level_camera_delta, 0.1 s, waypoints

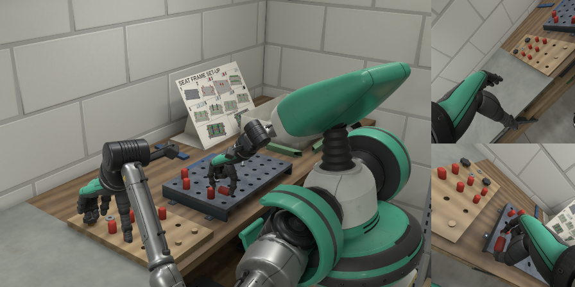R 25 695 1275, 0 100 -1, -80 1 60, 30, tips 15 16 124, 15 76 125, 6 45 63, -10 42 56, -22 41 51. L -200 535 831, 0 100 1, 62 0 -78, 96, tips 15 12 123, 21 -106 124, 4 -106 125, -13 -107 122, -28 -104 102. Base. Camera 804, 0 40 92, 100 -1 0

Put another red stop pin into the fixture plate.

R525508593500501500485t501513498i501488498m500500500r499500501l501498501 L501500500500499500500 B500500500
